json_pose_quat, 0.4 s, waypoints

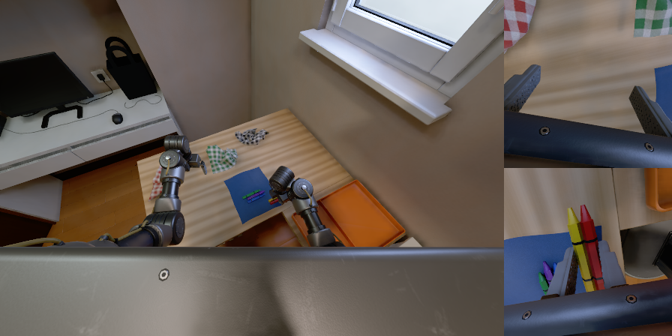R 424 -128 70, 4 -8 -100, -89 -46 0, 27. L 542 291 114, 0 0 -100, 0 -100 0, 110. Base. Head 0 58. Camera 119 0 829, 53 0 -85, 0 -100 0
{"right": {"position": [0.424, -0.128, 0.070], "rotation": [0.025, 0.853, -0.521, 0.039], "gripper": 0.027}, "left": {"position": [0.542, 0.291, 0.114], "rotation": [0.000, -1.000, 0.000, 0.000], "gripper": 0.110}, "base": [0.000, 0.000, 0.000], "head": [0.000, 1.014]}

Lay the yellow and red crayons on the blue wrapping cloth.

{"right": {"position": [0.455, -0.061, 0.061], "rotation": [0.034, 0.852, -0.520, 0.053], "gripper": 0.024}, "base": [0.000, 0.000, -0.001]}
